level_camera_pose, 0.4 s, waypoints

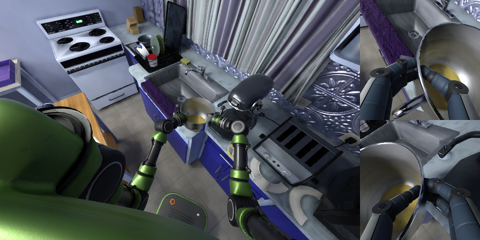R 216 679 521, -4 59 80, 99 13 -6, 0, tips 0 -4 143, 12 10 146, -12 10 146. L 11 679 529, 10 59 80, 99 -13 -2, 0, tips 0 5 143, 12 -9 145, -12 -9 146. Base. Head 23 55. Camera 1786, 0 82 57, 100 0 0
R554670380496559580599513494000t500500500i500500500m500500500 L503670382510559580599487498000t500500500i500500500m500500500 B500500500 E500500

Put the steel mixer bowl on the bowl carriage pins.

R573665356535558573584514448001t500527482i500472484m500473485 L529665382547558566586487450000t500472480i500525486m500527485
